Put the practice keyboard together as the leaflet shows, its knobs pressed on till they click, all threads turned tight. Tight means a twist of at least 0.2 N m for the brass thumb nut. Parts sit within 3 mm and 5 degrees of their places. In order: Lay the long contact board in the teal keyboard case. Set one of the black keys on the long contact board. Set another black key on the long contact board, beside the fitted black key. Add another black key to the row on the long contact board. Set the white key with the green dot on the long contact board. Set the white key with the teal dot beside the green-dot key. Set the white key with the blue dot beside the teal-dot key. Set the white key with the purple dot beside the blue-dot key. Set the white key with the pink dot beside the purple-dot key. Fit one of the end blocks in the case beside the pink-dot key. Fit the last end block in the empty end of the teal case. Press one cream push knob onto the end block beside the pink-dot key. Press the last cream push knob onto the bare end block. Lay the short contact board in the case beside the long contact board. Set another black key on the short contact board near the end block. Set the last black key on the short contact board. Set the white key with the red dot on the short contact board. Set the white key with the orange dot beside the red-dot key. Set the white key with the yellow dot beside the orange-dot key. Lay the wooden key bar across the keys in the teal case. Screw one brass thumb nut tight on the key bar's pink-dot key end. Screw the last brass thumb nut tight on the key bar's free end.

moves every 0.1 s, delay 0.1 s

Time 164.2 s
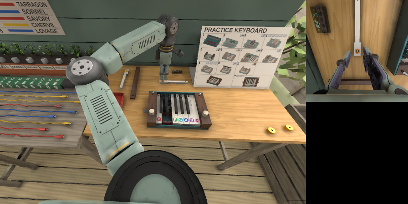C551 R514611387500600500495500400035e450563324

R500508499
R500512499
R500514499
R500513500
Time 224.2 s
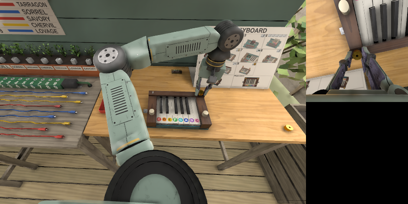C551 R556605350500600500405500531025e469559332

R499500500500512500500
R499500500500512500500
R499500500500513500500
R499500500500519501500e500491498
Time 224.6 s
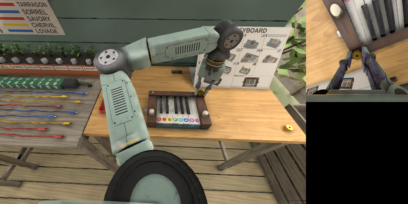C551 R556605350500600500411500546025e469560333

R499500501500526501500
R499500501501523500500e500496499
R499500500500516500500
R499500500500512500500
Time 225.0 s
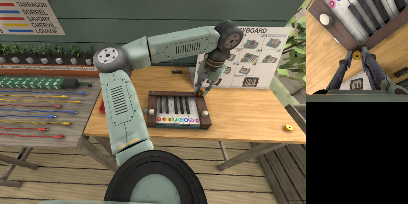C551 R556605350500600500428500570025e468559332

R499500501500511501500
R499500501500511500500
R499500500500511500500
hold
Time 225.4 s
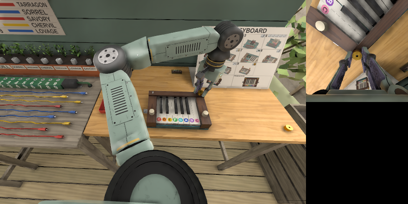C551 R556605350500600500440500580025e469559332

hold
hold
R499501500500476501510
R499501500500451501508
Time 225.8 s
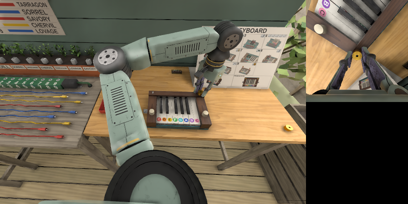C551 R556605350500600500444500583025e468560332

R499501500500439500500
R500500500500437500500
R501500500500438500500
R500500500500439500500
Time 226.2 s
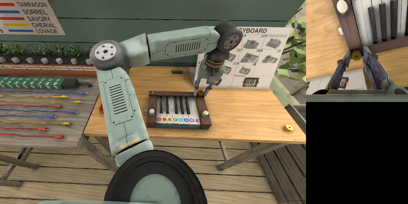C551 R556606350500600500402500519033e468554331

R500499500500437500500
R500499500500444500467
R500499500500475500500e500498499
R500500500500509500500
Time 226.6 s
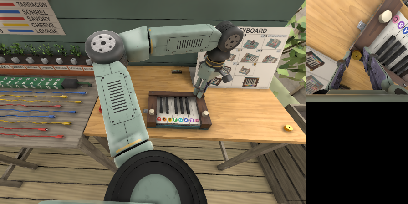C551 R556606350500600500422500438033e468547329

R500501500500527500500
R499501499500532500500
R499501500500533500500
R499501500500533500500
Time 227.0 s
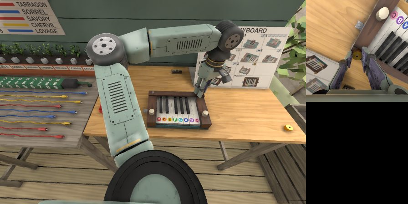C551 R556605350500600500409500458026e468551330

R499501500500532501500
R499501500500533501500
R499500500500533500500
R499500501500532500500
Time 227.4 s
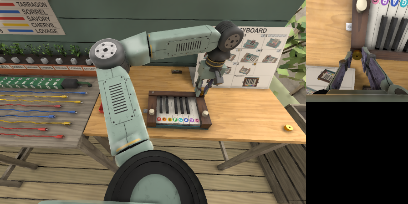C551 R556605350500600500400500501026e468554331

R499500500500524501500
R499500500500517501500
R499500500500513500500
R499500500500512500500
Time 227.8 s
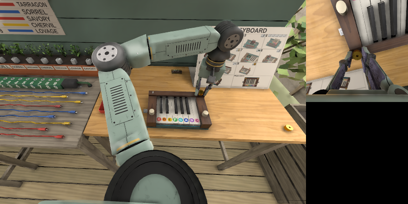C551 R556605350500600500406500535025e469557332

R499500500500511500500
R499500500500513501500
R499500500500520501500
R499500501500526500500
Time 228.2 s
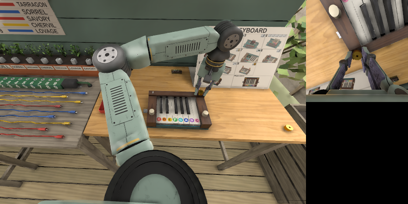C551 R556605350500600500413500549025e469558332

R499500501500523500500
R499500501500516500500
R499500500501512500500
R499500501501512500500
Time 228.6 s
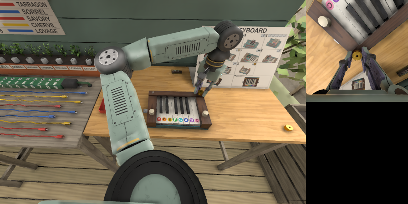C551 R556605350500600499431501572025e469560333

R499500501500511501500
R499500500500511501500
R499500500500507500500
hold
